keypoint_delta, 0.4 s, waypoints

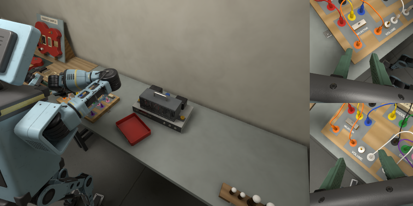R -580 700 808, -17 84 52, 95 0 31, 64. L -759 727 900, 61 79 10, 18 -1 -98, 35. Base. Camera 864, -1 70 72, 100 1 0

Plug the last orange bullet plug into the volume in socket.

R603456487469523438552522477 L535431449491526459387538565
